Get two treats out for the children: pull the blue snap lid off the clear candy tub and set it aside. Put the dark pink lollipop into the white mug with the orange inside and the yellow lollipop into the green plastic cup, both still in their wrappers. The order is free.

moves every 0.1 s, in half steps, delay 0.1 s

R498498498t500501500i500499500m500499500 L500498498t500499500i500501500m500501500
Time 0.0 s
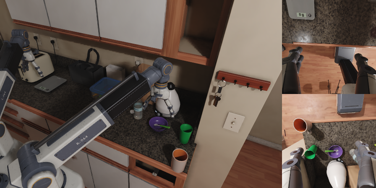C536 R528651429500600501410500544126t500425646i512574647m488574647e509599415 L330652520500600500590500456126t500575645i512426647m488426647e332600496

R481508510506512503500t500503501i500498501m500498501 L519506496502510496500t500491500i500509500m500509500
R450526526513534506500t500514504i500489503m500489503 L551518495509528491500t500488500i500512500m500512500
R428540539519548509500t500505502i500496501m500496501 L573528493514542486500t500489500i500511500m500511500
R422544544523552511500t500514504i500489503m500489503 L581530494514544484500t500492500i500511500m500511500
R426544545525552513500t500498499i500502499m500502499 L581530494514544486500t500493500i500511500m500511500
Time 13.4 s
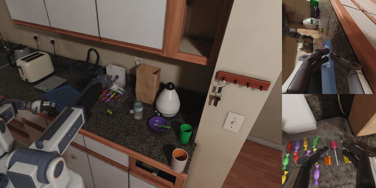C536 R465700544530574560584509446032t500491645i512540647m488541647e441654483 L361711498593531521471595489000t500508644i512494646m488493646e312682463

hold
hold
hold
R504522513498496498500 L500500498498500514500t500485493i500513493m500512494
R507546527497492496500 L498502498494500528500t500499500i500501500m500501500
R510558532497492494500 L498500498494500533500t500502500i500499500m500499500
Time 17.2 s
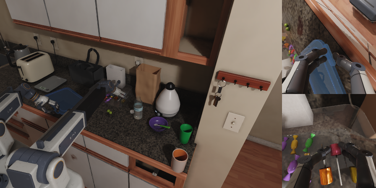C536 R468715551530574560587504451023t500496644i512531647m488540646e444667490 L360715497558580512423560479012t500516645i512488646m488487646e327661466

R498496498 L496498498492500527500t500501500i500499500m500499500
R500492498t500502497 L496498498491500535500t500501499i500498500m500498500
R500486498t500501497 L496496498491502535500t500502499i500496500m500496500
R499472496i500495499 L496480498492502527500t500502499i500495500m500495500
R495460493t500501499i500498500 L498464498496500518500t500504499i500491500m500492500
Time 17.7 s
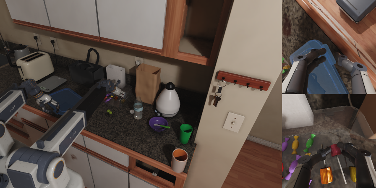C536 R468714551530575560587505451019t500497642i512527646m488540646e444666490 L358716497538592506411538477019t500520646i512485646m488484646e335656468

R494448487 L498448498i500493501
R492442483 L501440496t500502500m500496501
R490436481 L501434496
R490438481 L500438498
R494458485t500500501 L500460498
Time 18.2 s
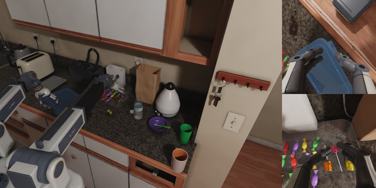C536 R466702548530574560587505451018t500498641i512526646m488540646e442656487 L358704497533594506409533476030t500524645i512477647m488477647e338645468

R499482494 L498484498
R500496498 L500496498
hold
Rt500495502i500506500m500501500
Ri500506501
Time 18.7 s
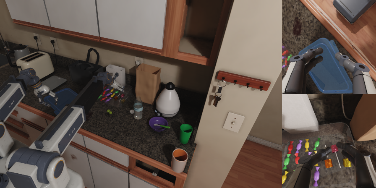C536 R465697547530575560587505451018t500498642i512526646m488540646e442651486 L358699497533594505409533476030t500524645i512477647m488477647e338642469

Rt500496502i500506501
Ri500506500
Ri500505500
Ri500505500
Ri500505500
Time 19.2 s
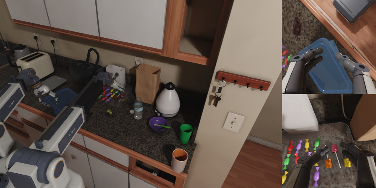C536 R465697547530575560587505451028t500493644i512535647m488541646e442651486 L358699497533594505409533476030t500524645i512477647m488477647e338642469

Ri500505499
hold
hold
Ri500501500
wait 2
R502520502496488498500
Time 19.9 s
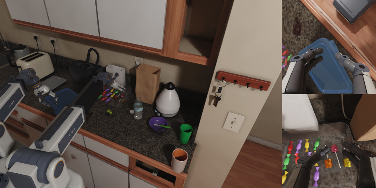C536 R465697547530575560587505451031t500493645i512540646m488541646e442651486 L358699497533594505409533476030t500524645i512477647m488477647e338642469

R503542504493476495500
R507554507491470495500
R505552507493472495500
R503546506494480497500
R503538506496490499500
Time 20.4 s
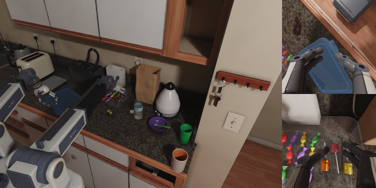C536 R466707548522577560594499467031t500493645i512541646m488541646e447658487 L358699497533594505409533476030t500524645i512477647m488477647e338642469

R505532507498496500500
R505528507
R502518502
hold
hold
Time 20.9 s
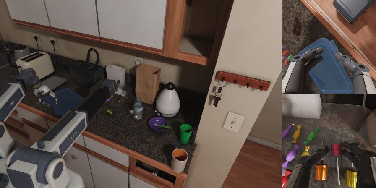C536 R467716551519578560596498472031t500493645i512541646m488541646e449665490 L358699497533594505409533476030t500524645i512477647m488477647e338642469

R500498498m500501501
Rt500505497i500495500m500497501
Rm500495500
Rt500504498i500495500
Ri500495500m500496500
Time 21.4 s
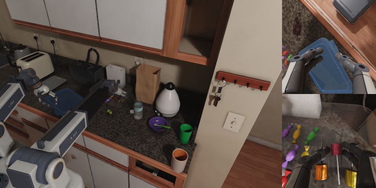C536 R467716550520578559596498471026t500496643i512538646m488540647e449665490 L358699497533594505409533476030t500524645i512477647m488477647e338642469

Ri500495500
hold
Rt500501501i500496500
hold
hold
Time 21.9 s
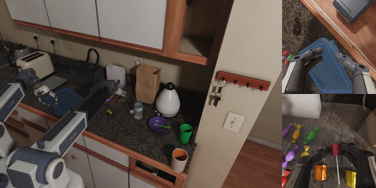C536 R467716550520578559596498471023t500497643i512535647m488538647e449665490 L358699497533594505409533476030t500524645i512477647m488477647e338642469

Rt500502500
Rt500502499m500497500
hold
hold
R497468494
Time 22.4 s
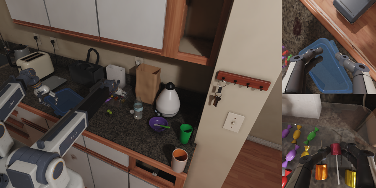C536 R467716550520578560596498471022t500497643i512535647m488538647e449665490 L358699497533594505409533476030t500524645i512477647m488477647e338642469

R493434489
R491402479t500501499
R490394468500498500500t500500498m500497500
R498404449497492496500m500496500
R509424429491484491500
